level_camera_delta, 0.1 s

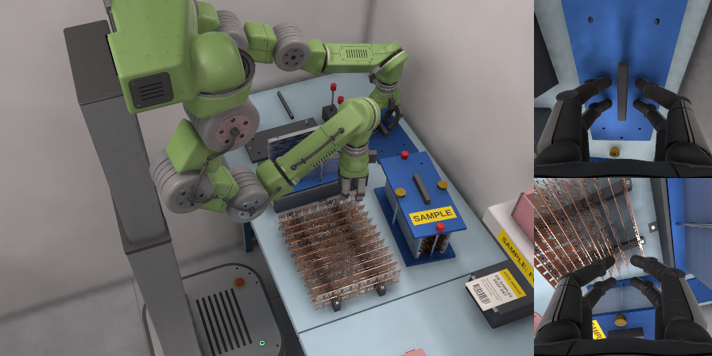R 174 1127 924, 0 100 -1, -2 1 100, 21, tips 18 -18 147, 18 18 146, -18 18 146, -18 -18 147. L 312 1254 1286, 0 100 -1, 94 0 33, 32, tips 18 24 146, 18 -24 147, -18 -24 147, -18 24 147. Base. Camera 1278, -2 76 65, 100 3 0

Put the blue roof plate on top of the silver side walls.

R500500500500500500501t500499500i500500501m500500501r500500500 L500500500500500500495t500495500i500505500m500505500r500494500 B500500500
